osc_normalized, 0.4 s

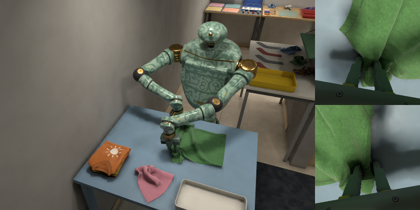R 341 -50 25, -10 15 -98, 9 -98 -15, 24. L 561 10 24, -4 17 -99, -27 95 17, 24. Base. Camera 1403 435 1072, -68 -43 -60, -52 85 -2

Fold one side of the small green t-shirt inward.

[0.020, -0.141, 0.007, -0.113, -0.026, 0.000, 0.56, 0.021, -0.133, 0.003, -0.133, -0.027, 0.002, 0.57, 0.000, 0.000, 0.000]
